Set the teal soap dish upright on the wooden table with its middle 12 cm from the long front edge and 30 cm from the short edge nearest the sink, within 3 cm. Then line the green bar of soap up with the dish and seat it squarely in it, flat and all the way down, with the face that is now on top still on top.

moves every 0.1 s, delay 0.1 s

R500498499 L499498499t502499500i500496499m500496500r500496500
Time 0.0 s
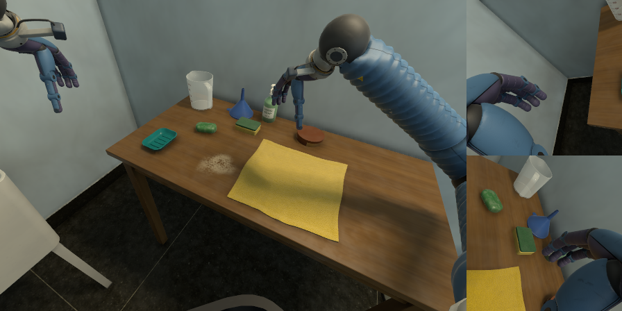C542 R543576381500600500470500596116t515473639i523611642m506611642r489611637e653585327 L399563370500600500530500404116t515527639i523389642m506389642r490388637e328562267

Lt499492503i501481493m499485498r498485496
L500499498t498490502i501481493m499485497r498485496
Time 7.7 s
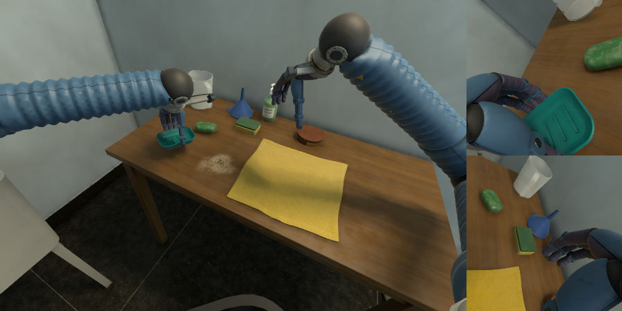C543 R543576381500600500470500596116t515473639i523611642m506611642r489611637e652584327 L459610393503600496554495416084t512493647i523394644m506394646r489392641e364551309

L520508483500519499500
L517514486500518499500
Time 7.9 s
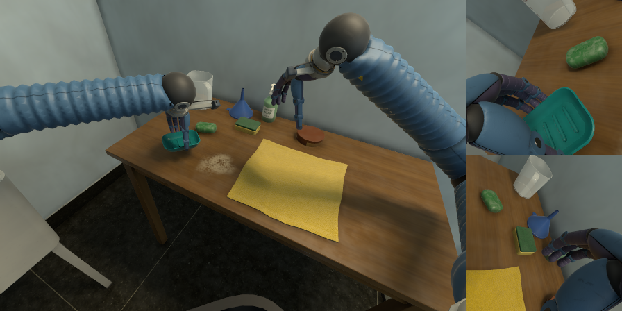C542 R543576381500600500470500596116t515473639i523611642m506611642r489611637e652585327 L465611388502600496539495408084t512493647i523394644m506394646r489392641e364552309

L511519490500513499500e499512499
L505520494500507500500e501511500
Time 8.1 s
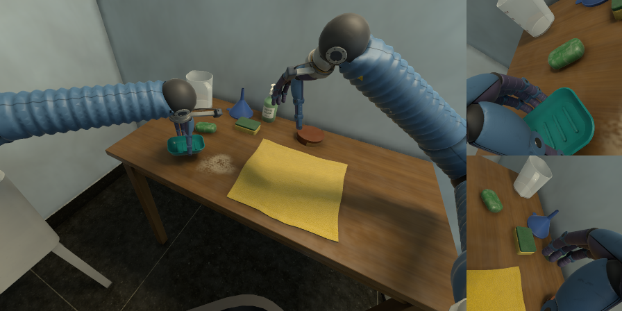C542 R543576381500600500470500596116t515473639i523611642m506611642r489611637e652585327 L469614385501600495526495403084t512493647i523394644m506394646r489392641e363554308

L501516497e502511501
L500511498e502509501
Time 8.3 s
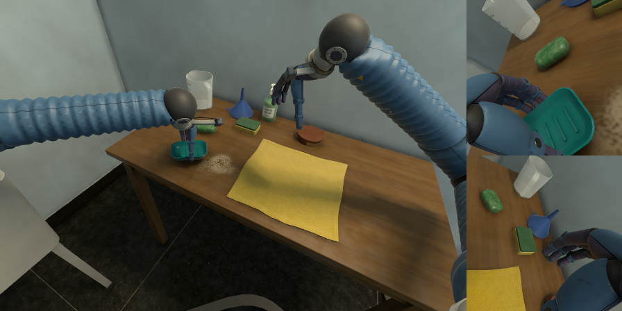C542 R543576381500600500470500596116t515473639i523611642m506611642r489611637e652585327 L470619384501600495520495402084t512493647i523394644m506394646r489392641e363556308

L499506499500500499500e502508501
L499500500e500503500
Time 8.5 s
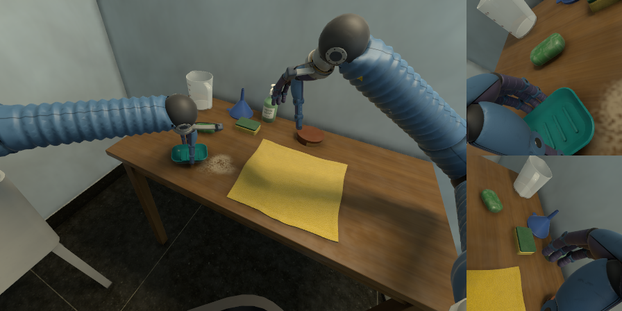C542 R543576381500600500471500596116t515473639i523611642m506611642r489611637e652585327 L470621384501600495520495402084t512493647i523394644m506394646r489392641e363558308

hold
hold
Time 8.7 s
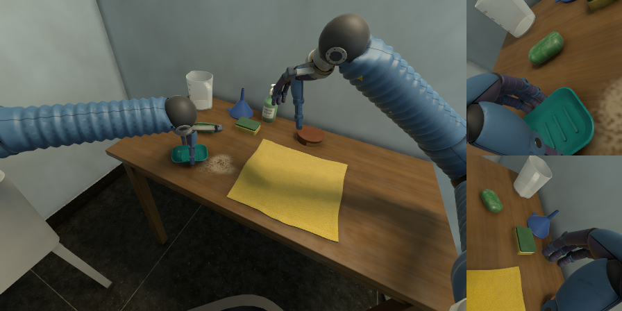C542 R543576381500600500471500596116t515473639i523611642m506611642r489611637e652585327 L470623384502600495519495402084t512494647i523394644m506394646r489392641e362558307

Lt502500500i500491498m500492499r499492499
Lt503500500i500488497m499487498r497488497
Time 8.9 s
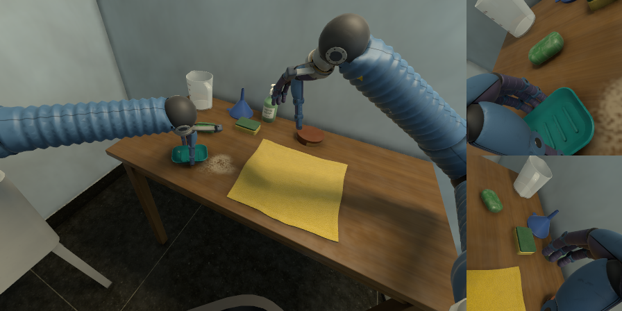C542 R543576381500600500470500596116t515473639i523611642m506611642r489611637e652585327 L470623384502600495519495402084t512494647i523394644m506394646r489392641e362558307

Lt504501500i500488496m499487498r496488497
Lt501501500i501488495m499488497r498488496
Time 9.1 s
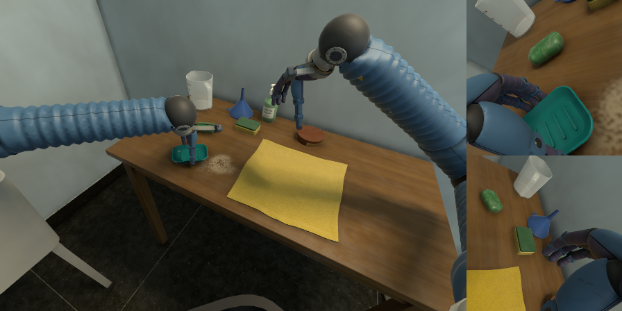C542 R543576381500600500470500596116t515473639i523611642m506611642r489611637e652585327 L470623384502600495519495402091t514493647i523386642m506387646r488385640e362558307

Lt499500500i501488495m500491498r500491497
Lt498500500i501490496m500491498r501491496
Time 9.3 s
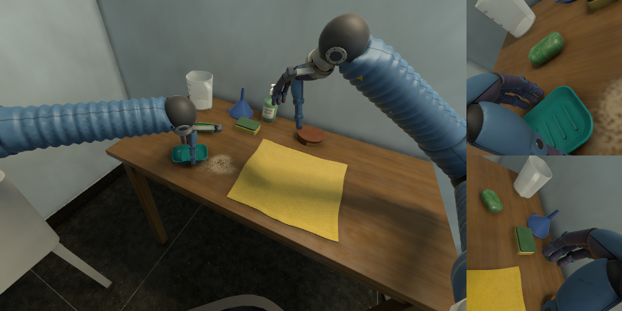C542 R543576381500600500471500596116t515473639i523611642m506611642r489611637e652585327 L470622384502600495519495402100t515494647i523379639m505379644r486377638e362558307

Li501495497m501492498
Lt499500500m501493498r501497498
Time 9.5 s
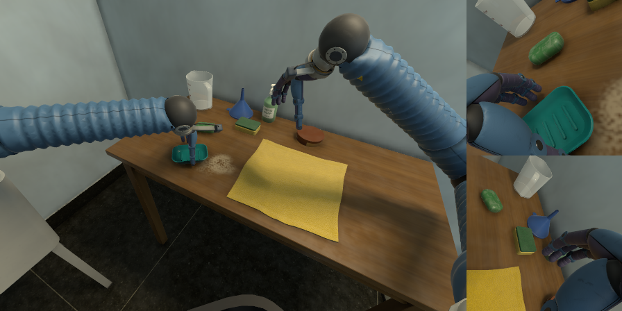C542 R543576381500600500471500596116t515473639i523611642m506611642r489611637e652585327 L470622384502600495519495402107t514494647i524371636m505373643r486371635e362558307

hold
Lm500498499
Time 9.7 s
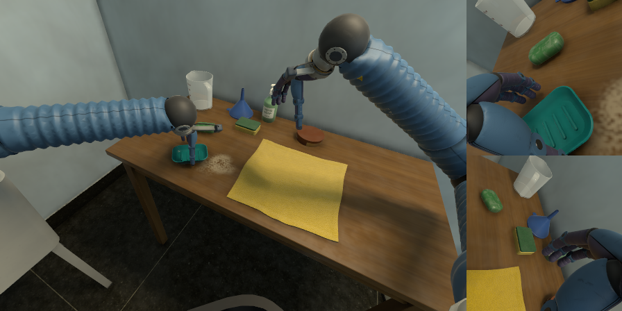C542 R543576381500600500471500596116t515473639i523611642m506611642r489611637e652585327 L470622384502600495519495402111t513494647i524370635m506367641r487368634e362558307

hold
hold
L500488497
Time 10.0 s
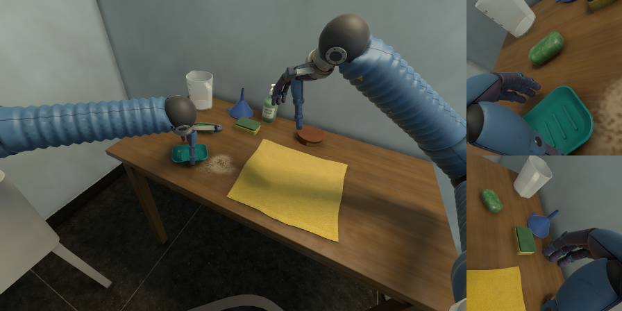C542 R543576381500600500471500596116t515473639i523611642m506611642r489611637e652585327 L470622384502600495519495402111t513494647i525369635m506366640r487368633e362558307

L500478496500501500500
L501470500500505500500
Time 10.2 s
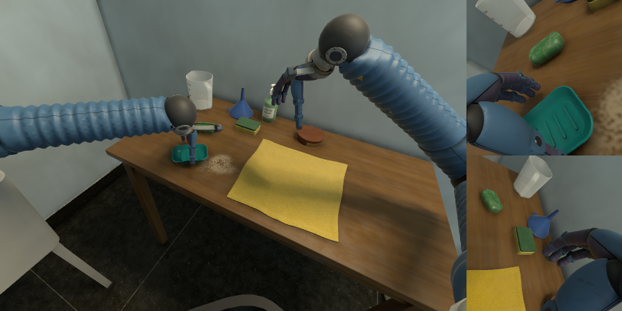C542 R543576381500600500471500596116t515473639i523611642m506611642r489611637e652585327 L470621384502600495519495402111t513494647i525369635m506365640r487368633e362557307

L501469504500509500500e500484500
L500476510500513500500
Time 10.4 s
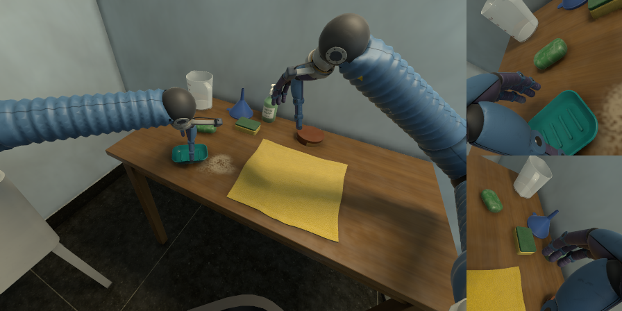C542 R543576381500600500470500596116t515473639i523611642m506611642r489611637e652585327 L470615384501600495517495402111t513494647i525369635m506365640r487368633e362555307

L500487514500517500500
L500495515500519500500
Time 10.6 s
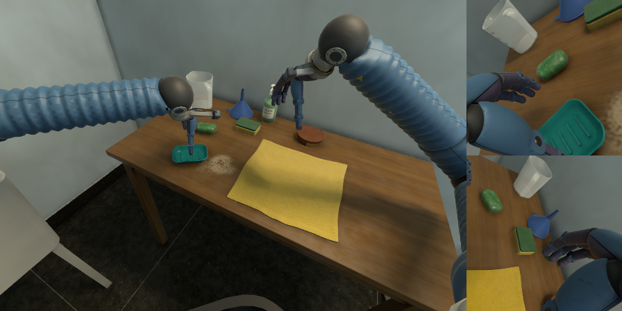C542 R543577381500600500470500596116t515473639i523611642m506611642r489611637e652585327 L471610386501600495508495400111t513494647i525369635m506365640r487368633e361551307

L500496515501519500500
L500497515501518499500
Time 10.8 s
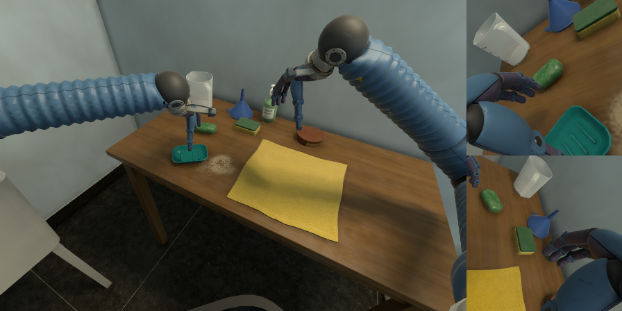C542 R543577381500600500470500596116t515473639i523611642m506611642r489611637e652585327 L471609390500600495493495400111t513494647i525369635m506365640r487368633e361552307

L501498514500518499500e502503502
L501499514500519500500e505502504
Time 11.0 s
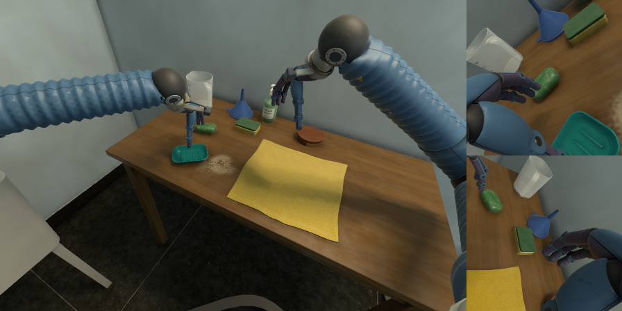C542 R543577381500600500470500596116t515473639i523611642m506611642r489611637e652585327 L471609393499600495480495402111t513494647i525369635m506365640r487368633e361552306

L501499515500519500500e505504504
L500498515501518499500e505506504
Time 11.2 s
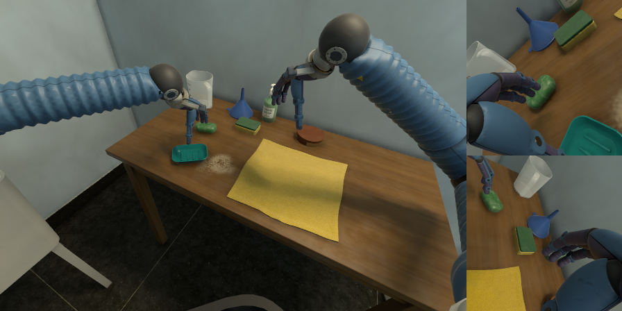C542 R543576381500600500471500596116t515473639i523611642m506611642r489611637e652585327 L471609395498600495470495405111t513494647i525369635m506365640r487368633e361552307

L500500514501518499500
L500500514500519500500
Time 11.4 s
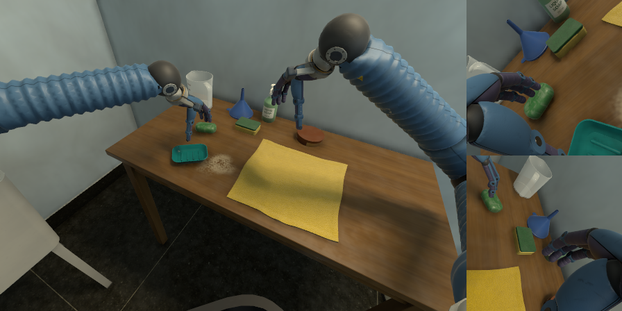C542 R543576381500600500471500596116t515473639i523611642m506611642r489611637e652585327 L472609400498600495454495411111t513494647i525369635m506365640r487368633e362552307

L500499515500519500500
L501499515500518500500
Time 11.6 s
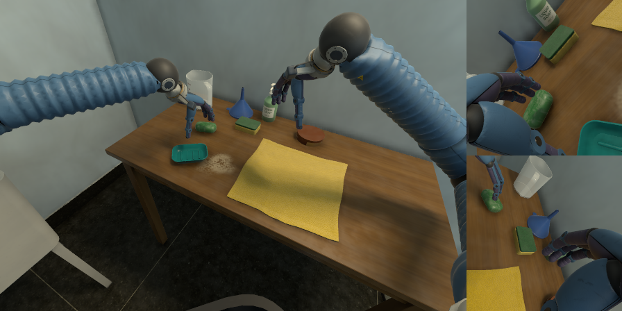C543 R543576381500600500471500596116t515473639i523611642m506611642r489611637e652584327 L472609403497600496442495419111t513494647i525369635m506365640r487368633e363554308

L501499515500518499500
L500499514500519500500e516512510
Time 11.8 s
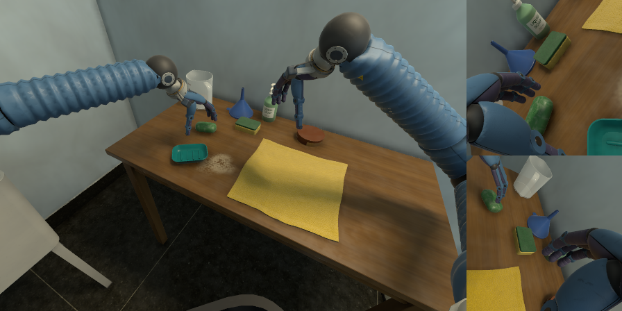C543 R543576381500600500471500596116t515473639i523611642m506611642r489611637e652584327 L472609405496600496434495425111t513494647i525369635m506365640r487368633e366556310

L500500514501519500500e516509510
L501499514501518500500
